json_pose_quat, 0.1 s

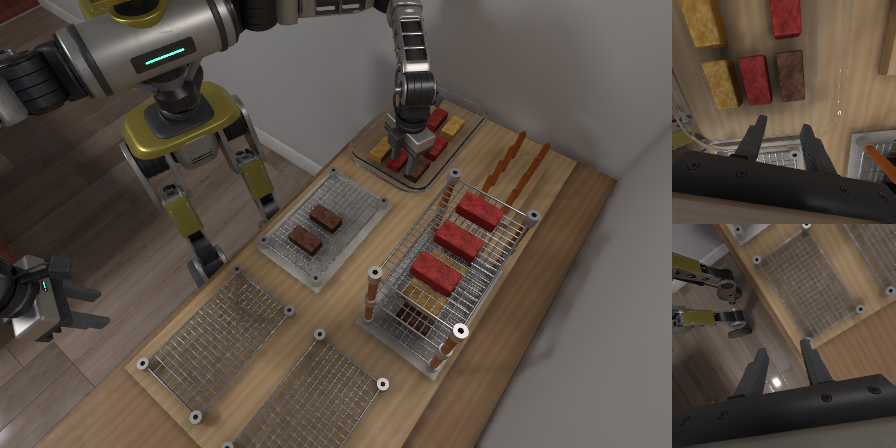R 428 -301 205, 1 34 -94, 100 -4 0, 42. L 403 369 96, 0 -1 -100, 100 -3 0, 45. Base. Camera 840 -101 828, -44 28 -85, 56 83 -1
{"right": {"position": [0.428, -0.301, 0.205], "rotation": [0.121, -0.709, -0.684, -0.123], "gripper": 0.042}, "left": {"position": [0.403, 0.369, 0.096], "rotation": [0.001, 0.718, 0.696, -0.003], "gripper": 0.045}, "base": [0.000, 0.000, 0.000]}

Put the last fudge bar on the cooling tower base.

{"left": {"position": [0.403, 0.396, 0.093], "rotation": [0.001, 0.663, 0.748, -0.003]}}
